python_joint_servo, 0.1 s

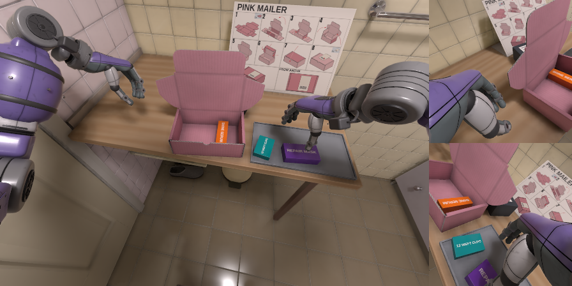R joints 118 63 -102 120 61 -50 41, 502 -173 927, 0 1 -100, 89 45 0, 83, tips 15 -3 124, 21 96 126, 4 95 125, -13 96 122. L joints 67 41 -8 86 68 -94 -2, 552 290 960, -20 -29 -94, -93 37 9, 24, tips 15 -28 124, 21 -66 125, 4 -67 125, -13 -67 121. Torso joints 413. Base. Head 7 53. Camera 167 9 1286, 60 7 -79, 12 -99 0
right.servo_j([2.066, 1.096, -1.772, 2.090, 1.069, -0.867, 0.718])
right.gripper.move(0.083)
right.move_thumb(0.015, -0.003, 0.124)
right.move_index(0.021, 0.096, 0.126)
right.move_middle(0.004, 0.095, 0.125)
right.move_ring(-0.013, 0.096, 0.122)
left.servo_j([1.177, 0.714, -0.131, 1.506, 1.195, -1.637, -0.037])
left.gripper.move(0.024)
left.move_thumb(0.015, -0.028, 0.124)
left.move_index(0.021, -0.066, 0.125)
left.move_middle(0.004, -0.067, 0.125)
left.move_ring(-0.013, -0.067, 0.121)
torso.move(0.413)
base.move(0.000, 0.000, 0.000)
head.move(0.122, 0.918)

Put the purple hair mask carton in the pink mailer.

right.servo_j([2.033, 1.143, -1.760, 2.127, 0.952, -0.938, 0.903])
right.move_thumb(0.015, -0.002, 0.124)
right.move_index(0.021, 0.096, 0.125)
left.servo_j([1.179, 0.714, -0.131, 1.505, 1.194, -1.637, -0.037])
left.move_middle(0.004, -0.066, 0.125)
